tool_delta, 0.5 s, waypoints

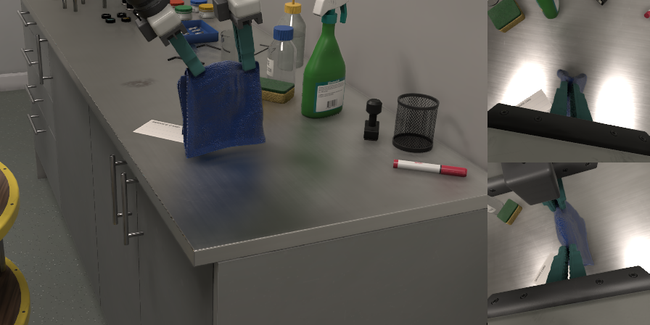R -76 436 1342, 47 83 30, 34 14 -93, 6. L 19 436 1382, 15 97 20, 34 14 -93, 8. Camera 1526, 1 43 91, 100 -3 0

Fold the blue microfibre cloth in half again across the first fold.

R500500500502500501499 L500500500501500500498
